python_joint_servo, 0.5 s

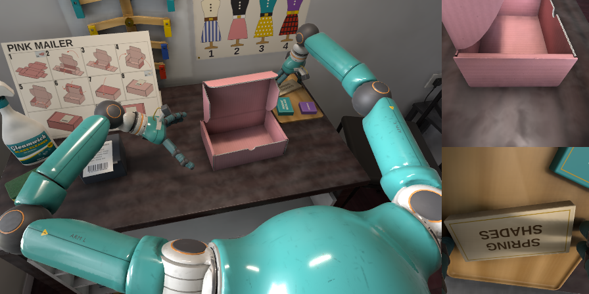R joints 118 45 -70 37 87 -86 -87, 742 -234 23, 22 4 -98, -26 96 -2, 126, tips 0 -75 146, 12 74 146, -12 74 146. L joints 73 87 -34 106 138 -66 31, 482 180 69, 0 -81 -59, -100 0 1, 126, tips 0 101 127, 12 -101 129, -12 -101 130. Torso joints 369. Base. Camera -67 216 662, 64 -15 -75, -22 -98 1
right.servo_j([2.058, 0.782, -1.221, 0.646, 1.520, -1.499, -1.517])
right.gripper.move(0.126)
right.move_thumb(0.000, -0.075, 0.146)
right.move_index(0.012, 0.074, 0.146)
right.move_middle(-0.012, 0.074, 0.146)
left.servo_j([1.272, 1.522, -0.587, 1.844, 2.401, -1.151, 0.542])
left.gripper.move(0.126)
left.move_thumb(0.000, 0.101, 0.127)
left.move_index(0.012, -0.101, 0.129)
left.move_middle(-0.012, -0.101, 0.130)
torso.move(0.369)
base.move(0.000, 0.000, 0.000)

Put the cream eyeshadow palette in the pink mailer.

right.servo_j([2.059, 0.785, -1.218, 0.694, 1.513, -1.507, -1.472])
right.move_index(0.012, 0.073, 0.146)
left.move_index(0.012, -0.101, 0.130)
